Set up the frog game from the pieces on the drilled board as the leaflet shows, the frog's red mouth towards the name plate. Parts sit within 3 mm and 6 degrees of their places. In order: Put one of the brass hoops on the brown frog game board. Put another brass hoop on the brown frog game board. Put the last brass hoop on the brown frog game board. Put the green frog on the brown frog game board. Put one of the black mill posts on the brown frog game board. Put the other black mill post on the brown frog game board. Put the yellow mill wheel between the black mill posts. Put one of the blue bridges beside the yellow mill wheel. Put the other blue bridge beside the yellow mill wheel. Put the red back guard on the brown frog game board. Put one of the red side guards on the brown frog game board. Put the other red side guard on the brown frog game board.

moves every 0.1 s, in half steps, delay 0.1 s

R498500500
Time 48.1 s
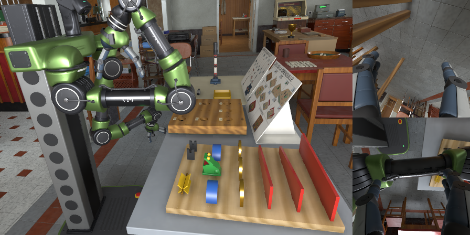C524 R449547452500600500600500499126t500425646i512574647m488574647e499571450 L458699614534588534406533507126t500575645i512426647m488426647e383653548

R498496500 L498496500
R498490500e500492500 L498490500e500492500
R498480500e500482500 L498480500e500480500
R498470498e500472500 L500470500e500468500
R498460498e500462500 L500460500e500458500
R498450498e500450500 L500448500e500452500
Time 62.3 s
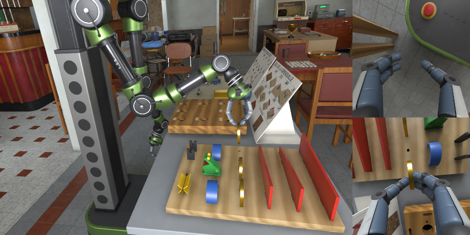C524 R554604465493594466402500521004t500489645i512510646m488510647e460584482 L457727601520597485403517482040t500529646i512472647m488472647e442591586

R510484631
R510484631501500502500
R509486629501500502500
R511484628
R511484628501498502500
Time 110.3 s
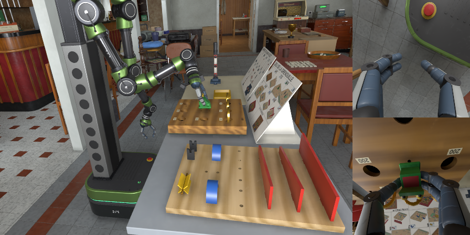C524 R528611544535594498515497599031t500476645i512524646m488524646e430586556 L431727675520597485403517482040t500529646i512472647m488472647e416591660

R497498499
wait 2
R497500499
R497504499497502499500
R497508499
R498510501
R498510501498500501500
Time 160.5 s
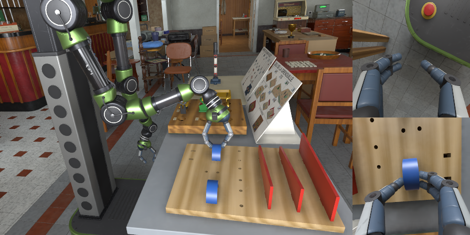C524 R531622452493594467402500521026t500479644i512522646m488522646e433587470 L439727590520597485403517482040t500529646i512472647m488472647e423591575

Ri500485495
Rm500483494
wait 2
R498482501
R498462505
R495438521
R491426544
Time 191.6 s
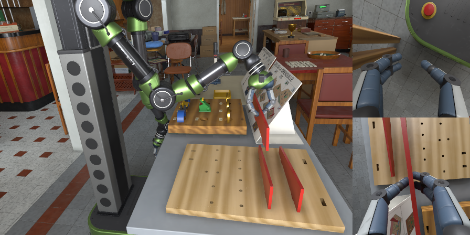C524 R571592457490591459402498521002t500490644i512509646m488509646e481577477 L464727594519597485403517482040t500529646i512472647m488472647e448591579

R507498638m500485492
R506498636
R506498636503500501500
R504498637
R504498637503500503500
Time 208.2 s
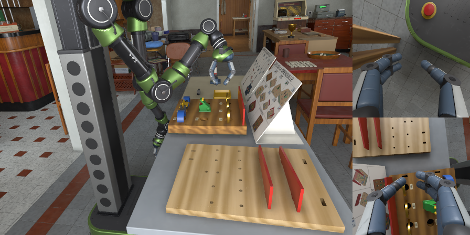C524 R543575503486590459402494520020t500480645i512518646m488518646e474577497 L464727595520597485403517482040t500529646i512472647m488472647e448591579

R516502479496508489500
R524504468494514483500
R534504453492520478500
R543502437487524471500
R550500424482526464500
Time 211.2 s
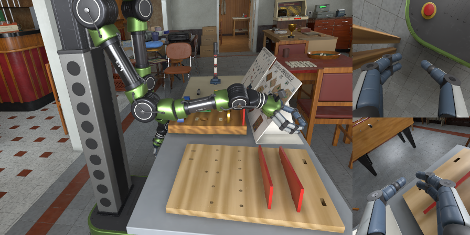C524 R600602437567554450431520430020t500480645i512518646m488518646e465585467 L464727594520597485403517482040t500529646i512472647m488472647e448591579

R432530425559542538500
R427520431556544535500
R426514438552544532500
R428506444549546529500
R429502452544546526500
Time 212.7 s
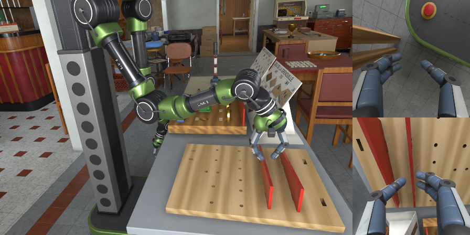C524 R563608409501600500402501520020t500480645i512518646m488518646e473579451 L464727594520597485403517482040t500529646i512472647m488472647e448591579

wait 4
R499498503
hold
hold
hold
R499524503
R499550503t500504500i500496500m500496500
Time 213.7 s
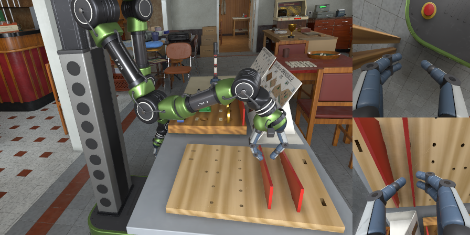C524 R563608409500600500402500520020t500480645i512518646m488518646e473579451 L464727594520597485403517482040t500529646i512472647m488472647e448591579

R498568501500502500500t500505500m500495500
R498564501t500505500i500496500m500495500
R498542501t500505500i500495500m500495500
Rt500505500m500495500
Rt500505500i500495500m500495500
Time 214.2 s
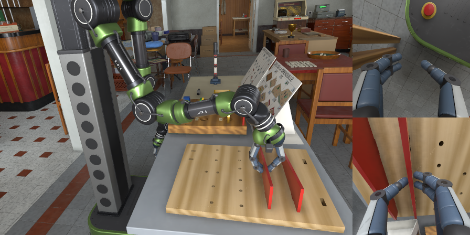C524 R563620409500600500402500521008t500487645i512512646m488512647e471580452 L464727594520597485403517482040t500529646i512472647m488472647e448591579

Rt500501500i500495500m500499500
Rt500501500i500499500m500499500
R498500501t500509496i500495497m500493497
Rt500517491i500489494m500487494
Rt500522488i500485492m500483491
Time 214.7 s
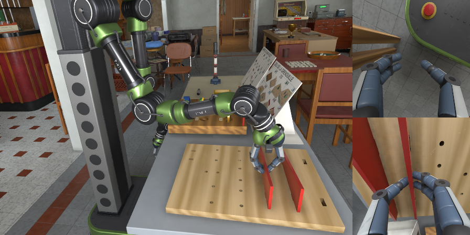C524 R563620409500600500402500521004t500489645i512510646m488510647e470580452 L464727594520597485403517482040t500529646i512472647m488472647e448591579

Rt500520489i500485493m500483492
Rt500519490
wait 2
R498480501
R500460504500498500500
R497434520498494501500
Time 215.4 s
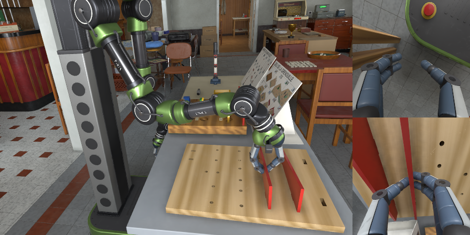C524 R563620409500600500402500521002t500490644i512510646m488510646e470580452 L464727594520597485403517482040t500529646i512472647m488472647e448591579

R495424544498488501500
R491432580498480501500
R487448609501472502500
R486464629501466502500
R486468635501464502500
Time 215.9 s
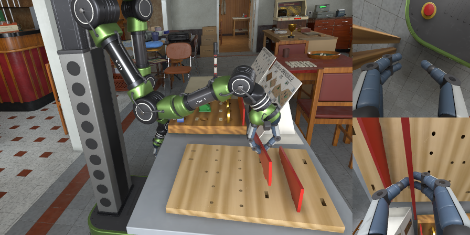C524 R562606420500600499401500511002t500490644i512510646m488510646e470581456 L464727594520597485403517482040t500529646i512472647m488472647e448591579

R487472637501464502500
R486470635501464502500
R484472636501464502500
R484470636501464502500
R486470635501462502500
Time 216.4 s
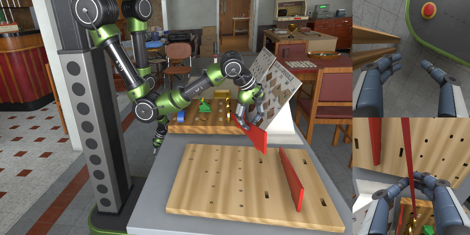C524 R559600450499600498401499483002t500490644i512510646m488510646e467584465 L464727594519597485403517482040t500529646i512472647m488472647e448591579

R486470635501462502500
R486472635499464503500
R486470635501464502500
R486470635501464502500
R486470635501464502500
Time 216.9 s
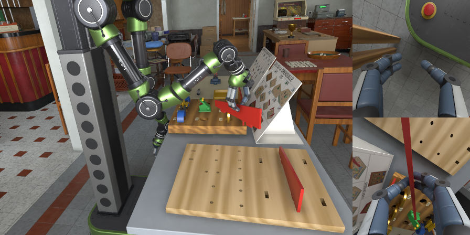C524 R556594480498600497410497457002t500490644i512510646m488510646e468584473 L464727594519597485403517482040t500529646i512472647m488472647e448591579

R486470635501464502500
R486470633501464502500
R486470633501464502500
R486470633501464502500
R486470633501464502500
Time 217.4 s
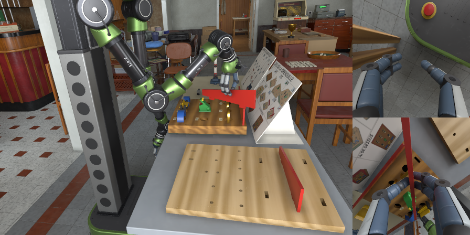C524 R553588509498600496425496434002t500490644i512510646m488510646e473581483 L464727594519597485403517482040t500529646i512472647m488472647e448591579

R486470635501464502500
R484470634501464502500
R484470634501464502500t500518491i500484493m500483492
R486470633501464502500
R486470633500464500500
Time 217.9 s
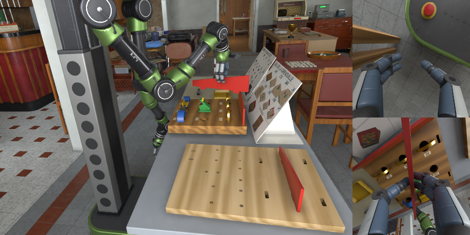C524 R550582539497600495446494416002t500490644i512510646m488510646e479575496 L464727594519597485403517482040t500529646i512472647m488472647e448591579

R486468633500464500500
R486470633500464500500
R485476632503466501500
R486488623503468501500
R488518594503474501500
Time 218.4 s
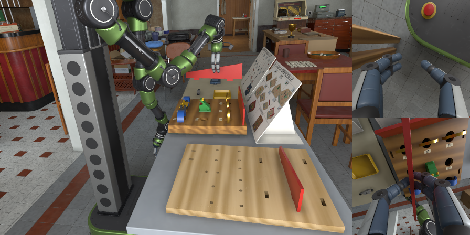C524 R547576569498600493471493405002t500490644i512510646m488510646e484564512 L464727595519597485403517482040t500529646i512472647m488472647e448591579

R491548563500482500500
R494574530
R497582510502496499500
R498584501
R497582499
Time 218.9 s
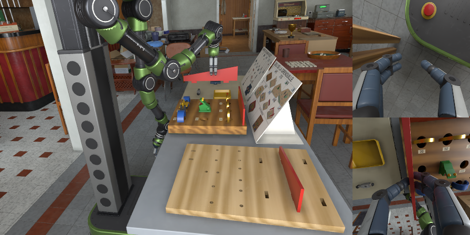C524 R546586583498600493484492402002t500490644i512510646m488510646e483562517 L464727595519597485403517482040t500529646i512472647m488472647e448591579

R497576499
R497570497
R497554497
R497540497
R499528498
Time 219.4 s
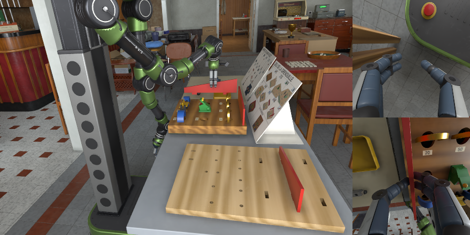C524 R546603583498600493484493402002t500490644i512510646m488510646e480566514 L464727595520597485403517482040t500529646i512472647m488472647e448591579

R499522498
R497514499
hold
hold
hold
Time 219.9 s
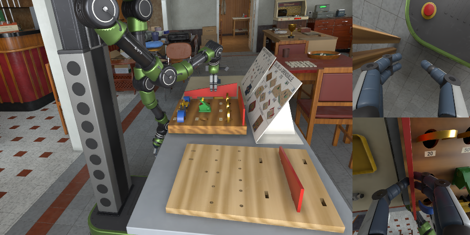C524 R546608583498600493484493402002t500490644i512510646m488510646e479567514 L464727595519597485403517482040t500529646i512472647m488472647e448591579

hold
hold
hold
R499498496
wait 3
R497498499
R497502499499500498500
R497506499
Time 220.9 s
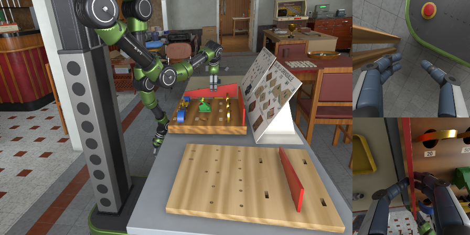C524 R546608583498600494484493402002t500490644i512510646m488510646e479567514 L464727595520597485403517482040t500529646i512472647m488472647e448591579

R497508499
R497510499t500517492i500483492
R497510499
R497510499
R497510499
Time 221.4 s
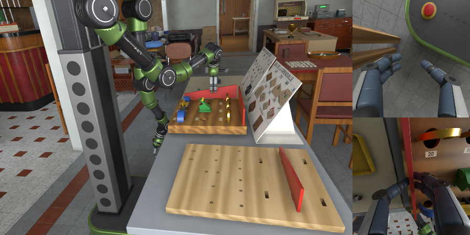C524 R546610583499600493484493402002t500490645i512509646m488509646e479568513 L464727595520597485403517482040t500529646i512472647m488472647e448591579

R497512499
R497498499
hold
hold
hold
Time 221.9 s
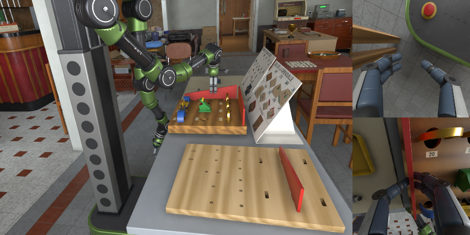C524 R546611583499600493484493402002t500490645i512509646m488509646e479568513 L464727595519597485403517482040t500529646i512472647m488472647e448591579

hold
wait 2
R499494498
R499490498
R500488500499500498500
R498490501
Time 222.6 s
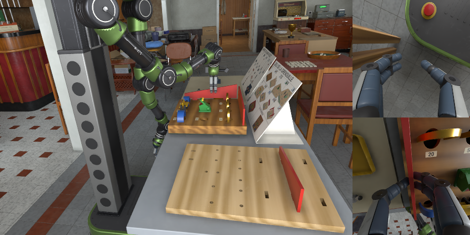C524 R546610583499600493484493402002t500490645i512509646m488509646e479567514 L464727595519597485403517482040t500529646i512472647m488472647e448591579

R498496501
R498504501
R498508501
R497510499
R497510499
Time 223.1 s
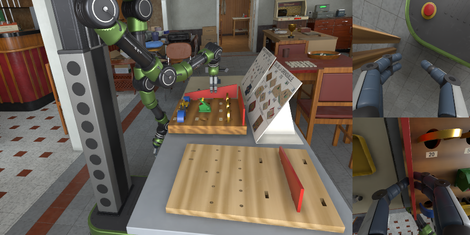C524 R546610583500600493484493402002t500490645i512509646m488509646e479567514 L464727595520597485403517482040t500529646i512472647m488472647e448591579

R499512496
R499512498
R499512498
R497508499
hold
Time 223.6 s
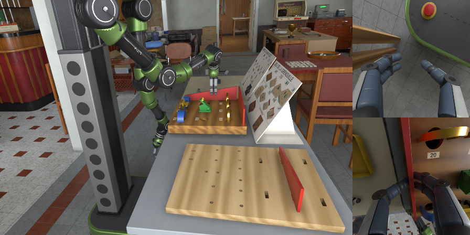C524 R546613583500600493484493402002t500490645i512509646m488509646e479568514 L464727595520597485403517482040t500529646i512472647m488472647e448591579

R497502499
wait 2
R497500499t500511495i500489495m500488495
R497498499t500503499i500497499m500497499
Rt500499500i500501500m500501500
Rt500498500i500502500m500502500
Rt500497500i500503500m500503500
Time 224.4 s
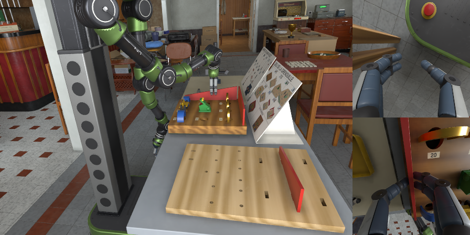C524 R546613583500600493484493402005t500488645i512511646m488511647e479568514 L464727595520597485403517482040t500529646i512472647m488472647e448591579

Rt500495500i500505500m500506500
Rt500494500i500506500m500506500
hold
R499478498
R499452496
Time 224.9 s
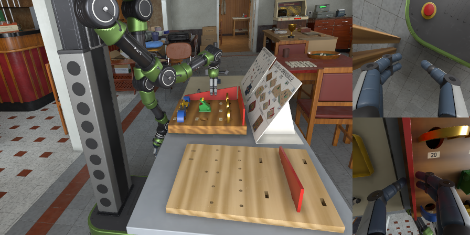C524 R546613583500600493484493402018t500482645i512517646m488517647e479568514 L464727595520597485403517482040t500529646i512472647m488472647e448591579

R500420487500504500500
R503400473500506500500
R508412441497516499500
R514442407497524497500
R519476380497530497500
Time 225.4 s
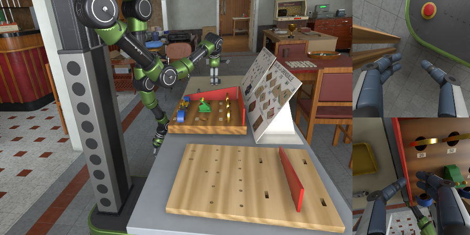C524 R547596577500600493478493403019t500481645i512518646m488518647e480567513 L464727595520597485403517482040t500529646i512472647m488472647e448591579

R522492370497532497500
R523500368497534497500
R522502370497534497500
R522504370497534497500
R522502370497534497500
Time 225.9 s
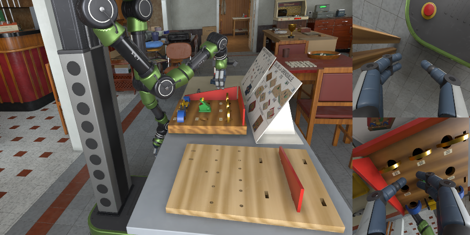C524 R553595549501600491455492411019t500481645i512518646m488518647e477574501 L464727594520597485403517482040t500529646i512472647m488472647e448591579

R523502368497534497500
R521502368497534497500
R521502368496534495500
R522502370496534495500
R524502369496534495500
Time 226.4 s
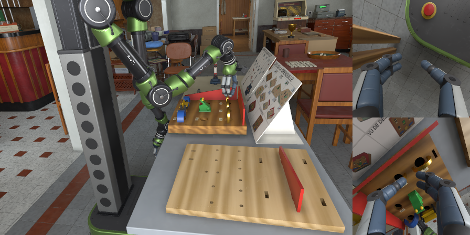C524 R558596521501599489433492426019t500481645i512518646m488518647e475579489 L464727594520597485403517482040t500529646i512472647m488472647e448591579

R524502369497534497500
R524502369497534497500
R522502370497534497500
R522502370496534495500
R522502370496534495500
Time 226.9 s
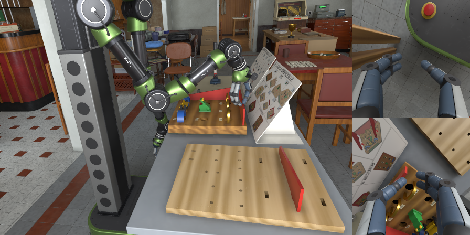C524 R564596492500599488416493446019t500481645i512518646m488518647e474581480 L464727594520597485403517482040t500529646i512472647m488472647e448591579

R521502368496534495500
R522502370497532497500
R524502369496532495500
R524502369496534495500
R524502369496534495500
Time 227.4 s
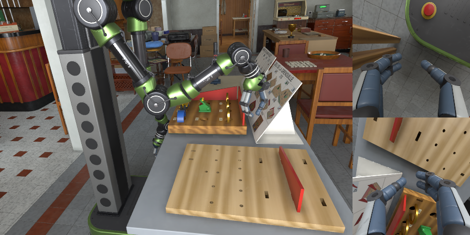C524 R570597463499599486405495469019t500481645i512518646m488518647e476580471 L464727594520597485403517482040t500529646i512472647m488472647e448591579

R522500370497534497500
R522502370497534497500
R522500370496534495500
R523502372496534495500
R523500372496534495500
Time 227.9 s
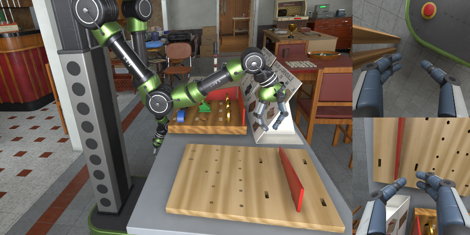C524 R575598435498599484400497495019t500481645i512518646m488518647e481576462 L464727594520597485403517482040t500529646i512472647m488472647e448591579

R523502372496532495500
R522502375496532495500
R517514398498526494500
R512528429499518496500
R506536464499510498500
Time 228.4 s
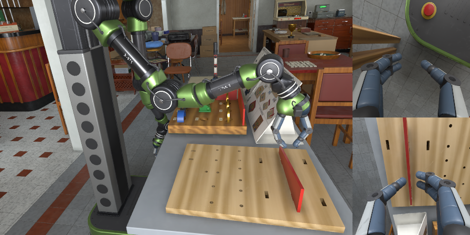C524 R580600408497599484402500518019t500481645i512518646m488518647e487570451 L464727594520597485403517482040t500529646i512472647m488472647e448591579

R501532487
R499526498
R499522503
R499516503
hold
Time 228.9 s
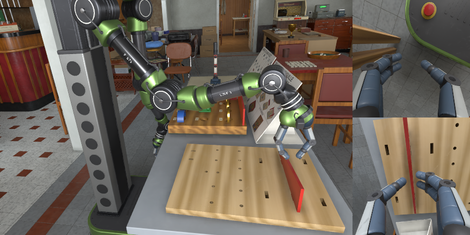C524 R581606405496599483402500521019t500481645i512518646m488518647e487569450 L464727594520597485403517482040t500529646i512472647m488472647e448591579

R498502501
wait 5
R499498503
hold
hold
hold
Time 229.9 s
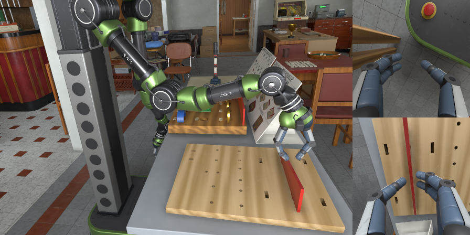C524 R581607405497599483402500521019t500481645i512518646m488518647e487570450 L464727594520597485403517482040t500529646i512472647m488472647e448591579

R498514501
R500530500499500498500
R500546500
R499552498t500503500i500497500m500496500
R497550499t500504500i500496500m500495500
R497542499i500496500m500495500
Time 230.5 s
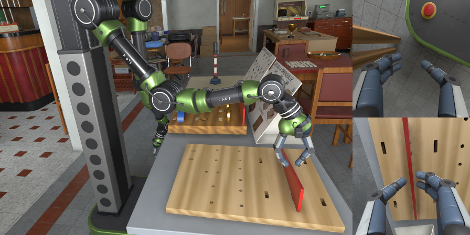C524 R582614405497598483402501521018t500482645i512517646m488517647e486570451 L464727594520597485403517482040t500529646i512472647m488472647e448591579

R498524501t500504500i500496500m500495500
R498510501t500504500i500496500m500495500
Rt500504500i500496500m500495500
Rt500504500i500496500m500495500
Rt500499500i500496500m500500499
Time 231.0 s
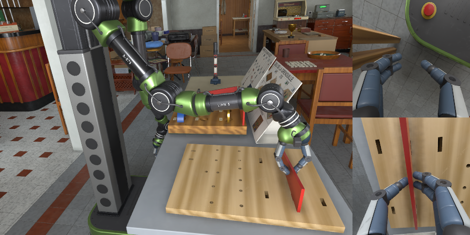C524 R581620405497598483402501521006t500488645i512511646m488511647e486571451 L464727594520597485403517482040t500529646i512472647m488472647e448591579

Rt500501500i500499500m500498499
Rt500509496i500495497m500492496
Rt500517492i500490495m500486495
Rt500521489i500485493m500483492
hold
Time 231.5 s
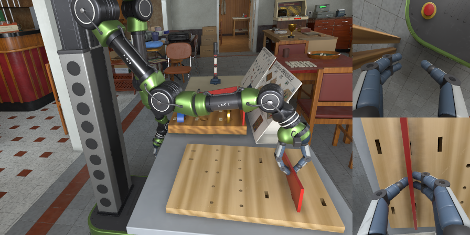C524 R581620405497598483402501521003t500489645i512509646m488509646e486571451 L464727594520597485403517482040t500529646i512472647m488472647e448591579

Rt500519490m500483492
hold
hold
R498480501
R497460503500498500500
R489434517498492501500
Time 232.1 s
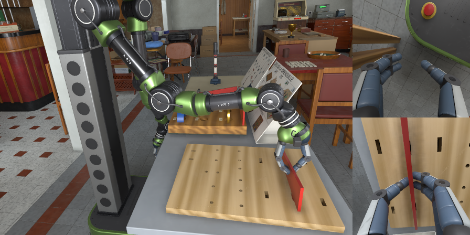C524 R581619405497599483402501521002t500490644i512509646m488509646e486571451 L464727594520597485403517482040t500529646i512472647m488472647e448591579

R482422537498484501500
R466432564498470501500
R457452584499460503500
R448470596499454503500
R448476601499452503500
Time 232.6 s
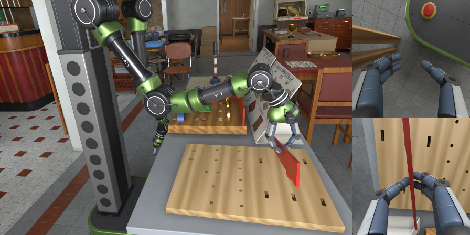C524 R576606416500598481400500502002t500490644i512509646m488509646e481575454 L464727594520597485403517482040t500529646i512472647m488472647e448591579

R447478599499452503500
R448480601500452504500
R448480601501452504500
R446480601501452504500
R446480601501452504500t500518491i500485493
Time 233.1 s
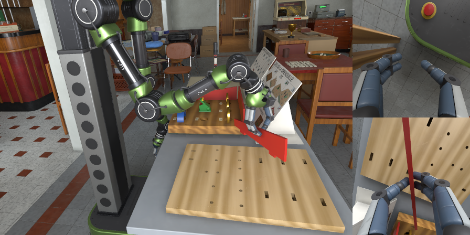C524 R565601438505598481406499467002t500490644i512509646m488509646e470582462 L464727594520597485403517482040t500529646i512472647m488472647e448591579

R446480601499452503500
R448478601499452503500
R447478599499452503500
R448478601500452504500
R448480601501452504500
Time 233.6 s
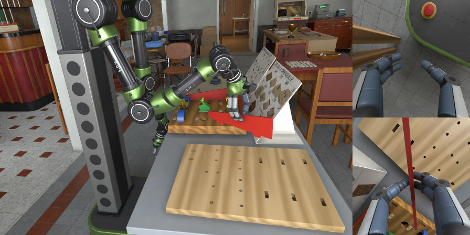C524 R553597460511598482424497436002t500490644i512509646m488509646e462586468 L464727594520597485403517482040t500529646i512472647m488472647e448591579

R448480601501452504500
R447480599500452504500
R447478599499452503500
R448480601499452503500
R448482601501452502500
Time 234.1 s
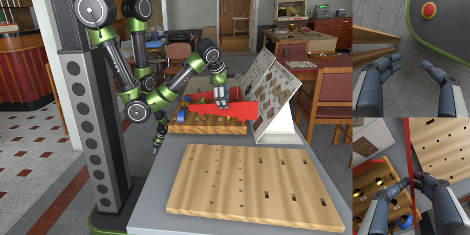C524 R542592481514598486451494413002t500490644i512509646m488509646e456588473 L464727594520597485403517482040t500529646i512472647m488472647e448591579

R449490598500452504500
R456516583501460504500
R466542564501468504500
R478564538501482502500
R489566517
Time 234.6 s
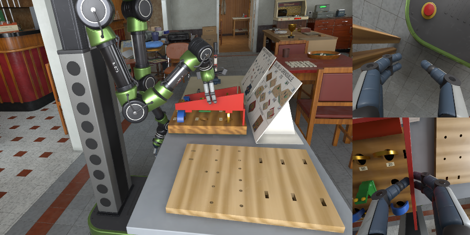C524 R533595500516598490480493402002t500490644i512509646m488509646e452589476 L464727594519597485403517482040t500529646i512472647m488472647e448591579

R495556504
R498540501
R498528501
R498522501t500517492i500484492
R498514501
